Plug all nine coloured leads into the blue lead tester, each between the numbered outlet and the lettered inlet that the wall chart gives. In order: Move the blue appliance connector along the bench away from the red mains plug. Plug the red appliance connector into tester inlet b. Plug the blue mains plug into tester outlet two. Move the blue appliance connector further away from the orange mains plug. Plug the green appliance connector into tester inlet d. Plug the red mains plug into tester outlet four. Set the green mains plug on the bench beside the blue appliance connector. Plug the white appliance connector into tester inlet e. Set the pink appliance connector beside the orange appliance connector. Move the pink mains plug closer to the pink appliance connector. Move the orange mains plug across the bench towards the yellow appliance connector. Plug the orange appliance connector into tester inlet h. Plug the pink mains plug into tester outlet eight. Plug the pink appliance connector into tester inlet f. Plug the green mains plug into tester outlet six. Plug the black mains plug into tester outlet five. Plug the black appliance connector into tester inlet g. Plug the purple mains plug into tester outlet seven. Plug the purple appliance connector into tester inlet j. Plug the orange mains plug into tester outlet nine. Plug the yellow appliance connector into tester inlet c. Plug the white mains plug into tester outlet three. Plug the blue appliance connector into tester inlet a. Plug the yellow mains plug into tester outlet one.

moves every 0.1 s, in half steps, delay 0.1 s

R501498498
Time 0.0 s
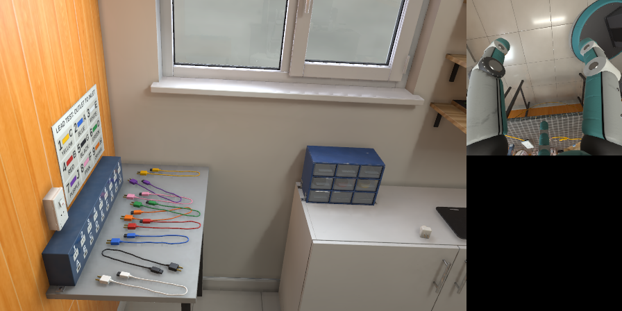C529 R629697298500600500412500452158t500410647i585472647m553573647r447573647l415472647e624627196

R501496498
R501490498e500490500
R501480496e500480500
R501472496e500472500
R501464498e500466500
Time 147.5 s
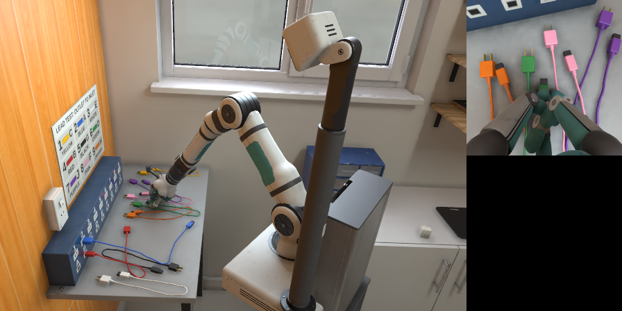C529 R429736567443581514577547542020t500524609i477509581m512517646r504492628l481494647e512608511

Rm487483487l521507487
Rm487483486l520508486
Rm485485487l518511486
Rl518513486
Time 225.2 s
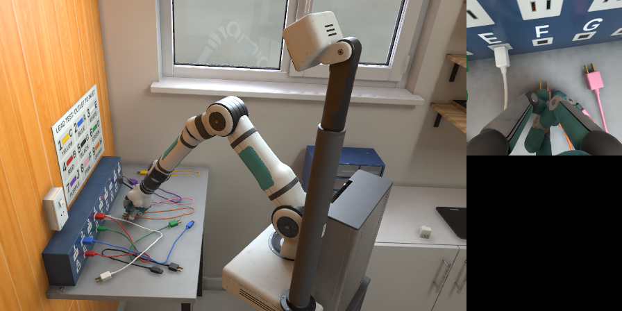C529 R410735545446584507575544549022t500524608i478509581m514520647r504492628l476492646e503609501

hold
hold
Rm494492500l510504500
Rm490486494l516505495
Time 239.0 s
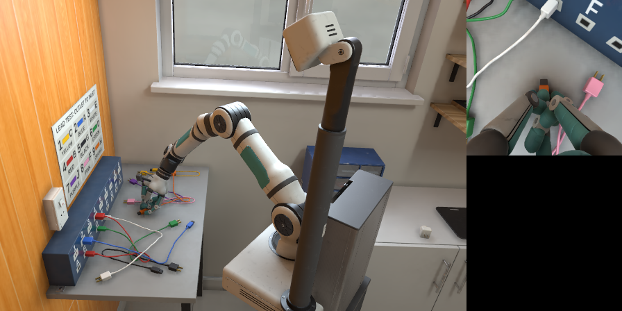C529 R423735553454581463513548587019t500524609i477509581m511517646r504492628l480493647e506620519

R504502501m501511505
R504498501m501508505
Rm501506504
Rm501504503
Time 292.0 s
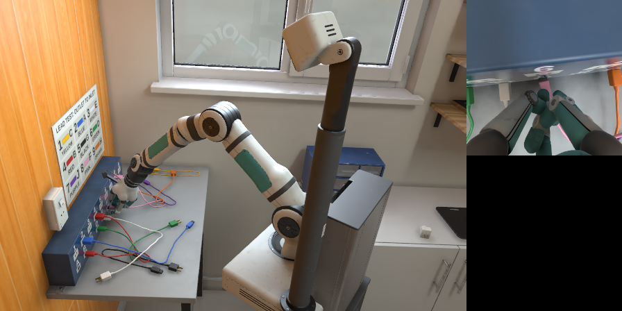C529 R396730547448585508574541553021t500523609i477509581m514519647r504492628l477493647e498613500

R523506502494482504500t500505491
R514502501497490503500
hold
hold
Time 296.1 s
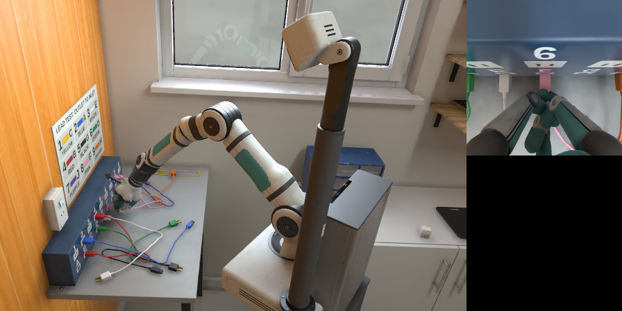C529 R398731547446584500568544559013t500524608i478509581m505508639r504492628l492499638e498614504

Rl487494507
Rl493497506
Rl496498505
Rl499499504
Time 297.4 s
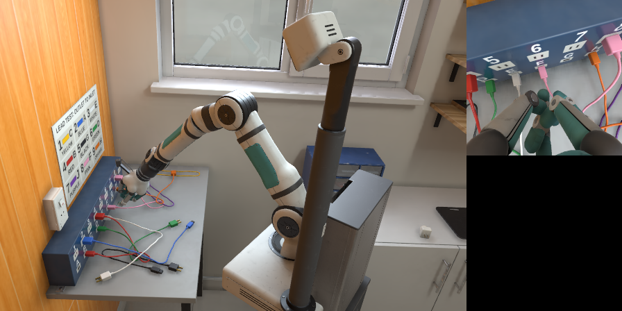C529 R406716545440578516578553534022t500524610i477509581m514520646r504492628l477492647e510600494

R547458478493568517500
R552470475493568512500
R556482472495570509500
R557490470493570506500
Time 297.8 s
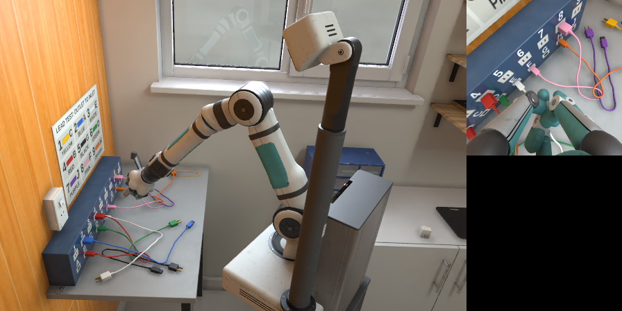C529 R416706540446572543576564489022t500524608i478509581m514520646r504492628l477492647e519592483

R554496472492570503500
R553502473491570501500
R552506475490570498500
R550512476491570495500
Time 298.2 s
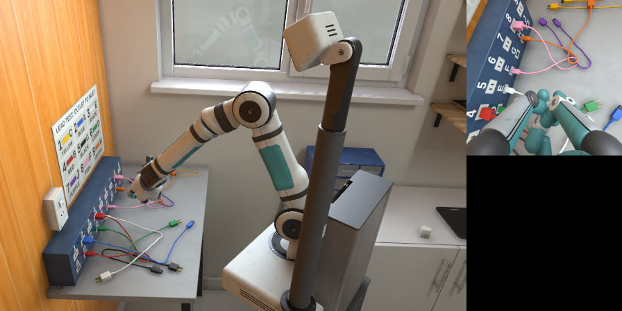C529 R429705535472574562557565449022t500524609i477509581m514520646r504492628l477492647e519590476

R547516478490570492500
R545526479487570489500
R539536483486568486500
R531548493487566484500
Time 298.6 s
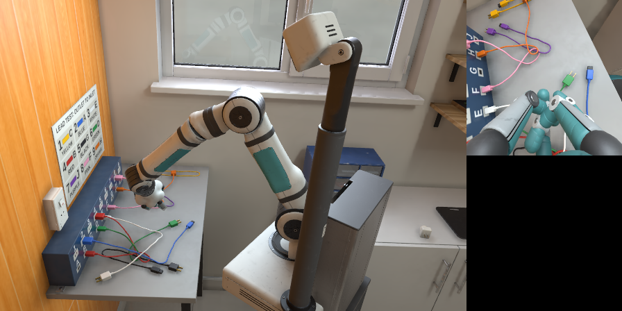C529 R441709529510579561524557422022t500524608i478509581m514520646r504492628l477492647e512594475

R523554500487562484500
R516550504489544489500
R510538506494524493500
R507520505499510497500
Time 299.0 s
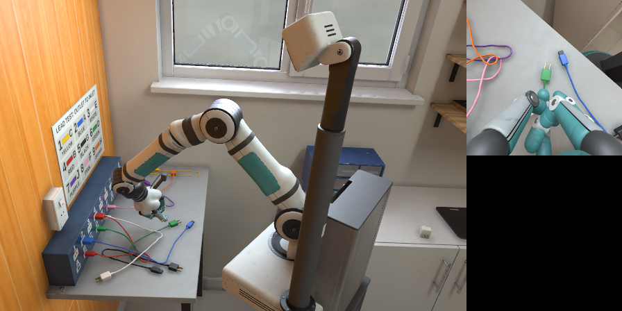C529 R447721527541581542493548413022t500524609i478509581m514520646r504492628l477492647e498605481

hold
hold
hold
hold
R510506508500502500500
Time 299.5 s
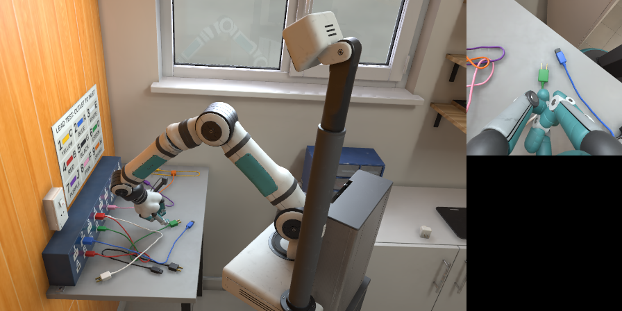C529 R448723528544581539490548413022t500524608i478509581m514520646r504492628l477492647e496608483

R519518518498506499500
R527528525498510499500
R528534528499512502500
R524536522499510502500
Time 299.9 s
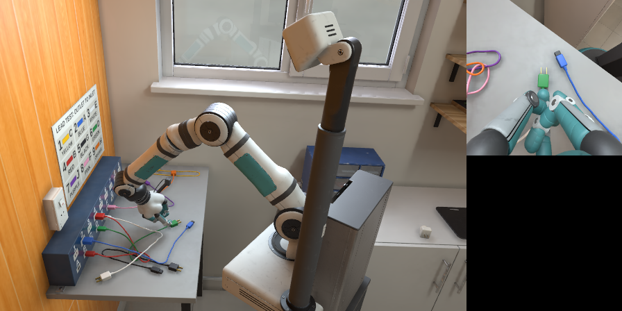C529 R451727531546581537486547413022t500524609i478509581m514520646r504492628l477492647e495609485

R516532513
R510522506
R507514503
R506506502
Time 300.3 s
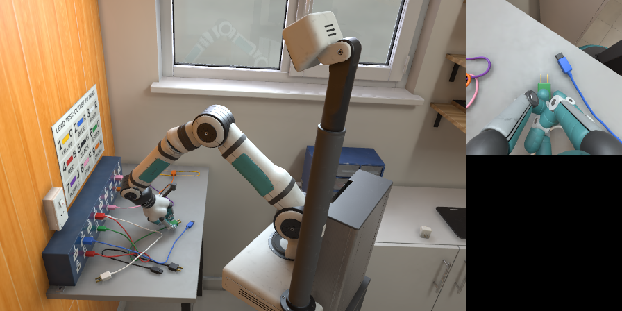C529 R454734534547581534482547414022t500524609i477509581m514520646r504492628l477492647e493612488

hold
hold
Rm494491500l510503500
Rm490486494l517506493
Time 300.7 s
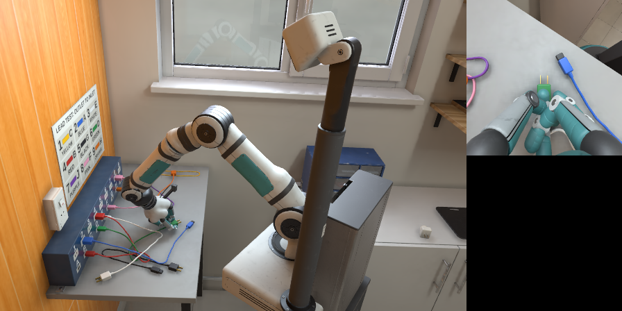C529 R455735535547581534482547414022t500524609i478509581m514519646r504492628l477492647e493612489

Rm487482488l521507488
Rm487483487l520508487
Rm486485488l519510487
Rl518513486
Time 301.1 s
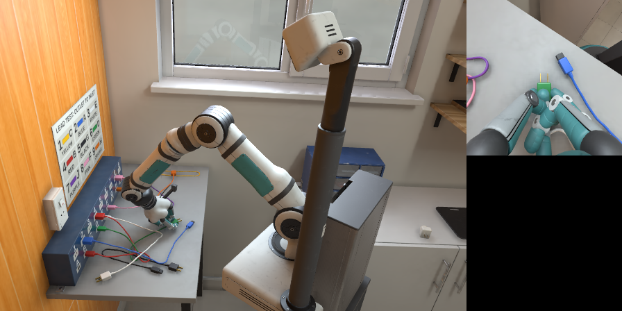C529 R455735535547581534482547414017t500524610i477509581m513511645r504492628l485491645e493612489

Rm484487488l518512487
hold
hold
R500486517
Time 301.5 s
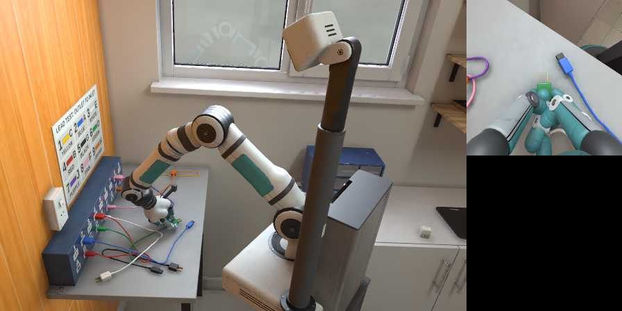C529 R455735535547581534482547414017t500524608i478509581m513511645r504493629l485492645e493612489

R496472537502498501500
R485458554505490504500
R472452562509476505500
R465456553512458509500
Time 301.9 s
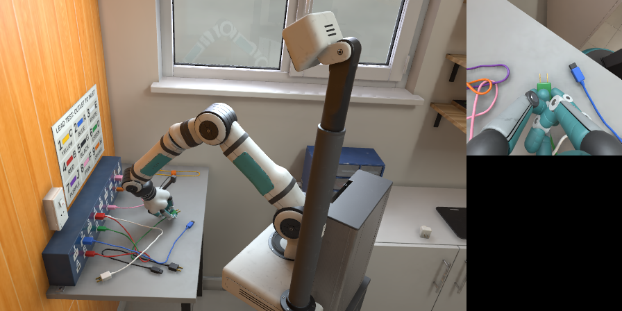C529 R452729544544581539486549414017t500524609i477509581m513511645r504492628l485492645e495611490

R463464539515440512500
R464470531515432512500
R464472527513430510500
R465472525512428509500
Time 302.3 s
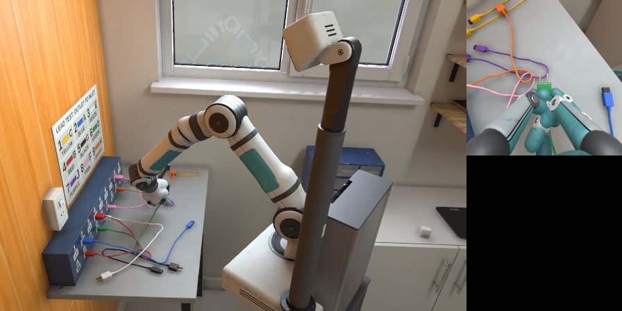C529 R442721553515578560520557421017t500524608i478509581m513511645r504493629l485492645e502604488

R466472521508428507500
R470468516506428507500
R470466510507428505500
R469468497504428501500
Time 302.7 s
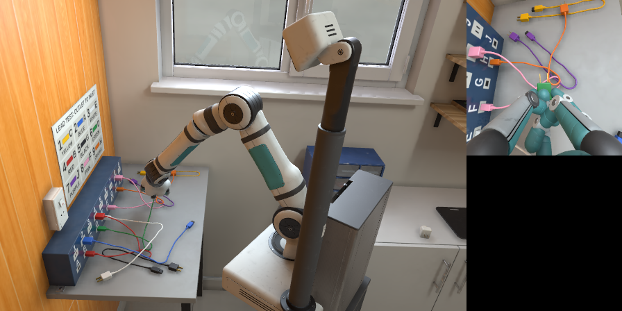C529 R433715558477574563555563445017t500524609i477509581m513511645r504492629l485492645e511597487

R467474485503428499500
R464482482501428496500
R460490480501430492500
R460494480502434490500
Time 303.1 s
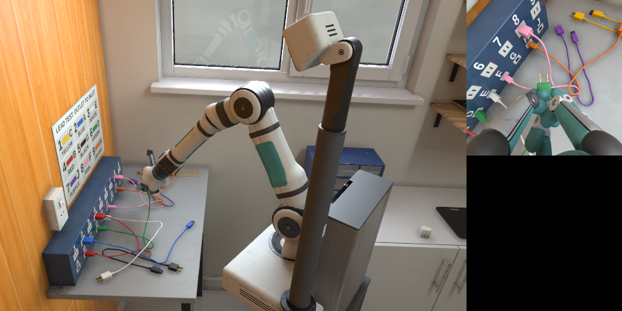C529 R424711554449574543577562484017t500524608i478509582m513511645r504493629l485492645e519593488

R460496480502438490500
R458496482504438489500
R452496479506436485500
R450504485508438484500
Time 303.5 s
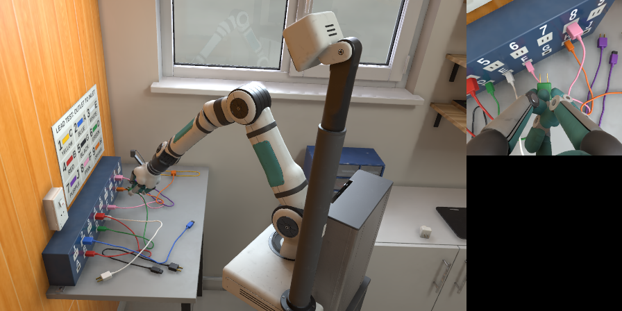C529 R414710549441578518580555524017t500524609i477509581m513511645r504493629l485492645e517596493

R455516493508446484500
R467518498505462487500
R479514498502480494500
R492506499501492498500
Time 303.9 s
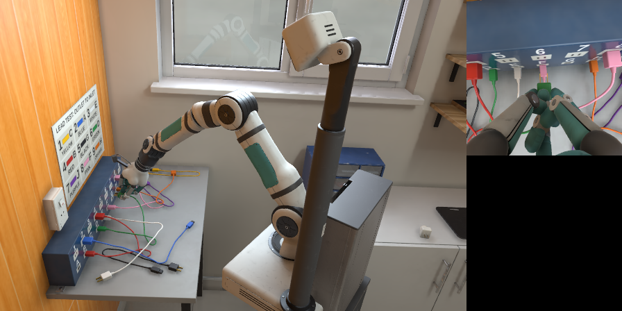C529 R405714547447585502572544554017t500524608i478509582m513511645r504493629l485492645e509603498

R498500499
hold
hold
hold
R493498502502500501500
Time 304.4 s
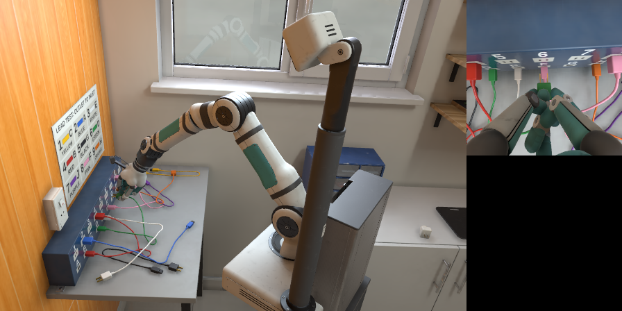C529 R404715547447585501571543555017t500524608i477509581m513511645r504493629l485492645e507604499

R484498502
R482500502502500501500
R487498501
R489498500
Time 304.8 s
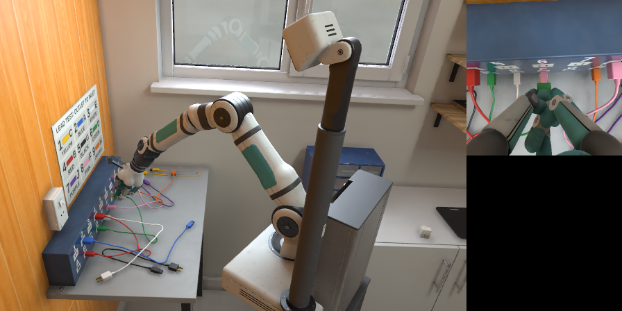C529 R401715547447585502571543556017t500524608i478509582m513511645r504493629l485492645e505606499

R491498501
R493498502
R494496500
R494496500
